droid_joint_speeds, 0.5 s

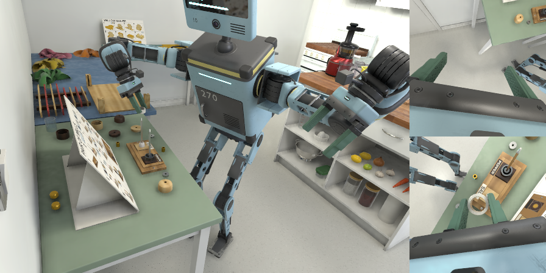R joints 124 59 -91 116 -60 76 -55, 412 -185 196, -19 45 -87, 93 35 -2, 37. L joints 117 67 -40 69 96 -115 -40, 497 527 389, 33 -39 -86, -76 -65 0, 110. Torso joints 404. Base. Camera 1127 622 678, -73 -48 -49, -60 80 11

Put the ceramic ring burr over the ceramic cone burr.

[-0.17, -0.15, -0.13, -0.09, -0.18, -0.21, -0.04, 1.00, 0.00, 0.00, 0.00, 0.00, 0.00, 0.00, 0.00, 0.00, 0.000, 0.000, 0.000, 0.000]
